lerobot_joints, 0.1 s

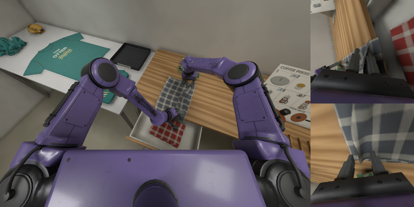R joints 96 14 38 54 89 77 -147, 632 -273 880, 1 -34 -94, 36 88 -31, 43. L joints 101 -11 37 104 -35 45 40, 377 -173 881, 32 -79 -53, -19 49 -85, 18. Torso joints 824. Base. Head 0 62. Camera 115 0 1522, 47 0 -88, 0 -100 0
{"right_j1.pos": 96.1, "right_j2.pos": 14.0, "right_j3.pos": 37.9, "right_j4.pos": 53.7, "right_j5.pos": 88.6, "right_j6.pos": 76.7, "right_j7.pos": -146.6, "right_grip.pos": 45, "left_j1.pos": 100.6, "left_j2.pos": -10.6, "left_j3.pos": 36.7, "left_j4.pos": 104.5, "left_j5.pos": -34.9, "left_j6.pos": 44.8, "left_j7.pos": 40.1, "left_grip.pos": 19, "t1.pos": 823.8, "forward.pos": 0.0, "left.pos": 0.0, "turn_left.pos": 0.0, "pan.pos": 0.1, "tilt.pos": 62.0}

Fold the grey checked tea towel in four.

{"right_j1.pos": 96.8, "right_j2.pos": 14.3, "right_j3.pos": 37.9, "right_j4.pos": 54.3, "right_j5.pos": 88.6, "right_j6.pos": 77.0, "right_j7.pos": -146.7, "right_grip.pos": 45, "left_j1.pos": 101.4, "left_j2.pos": -10.0, "left_j3.pos": 36.7, "left_j4.pos": 106.1, "left_j5.pos": -35.0, "left_j6.pos": 45.5, "left_j7.pos": 39.7, "left_grip.pos": 22, "t1.pos": 823.8, "forward.pos": 0.0, "left.pos": 0.0, "turn_left.pos": 0.0, "pan.pos": 0.1, "tilt.pos": 62.0}
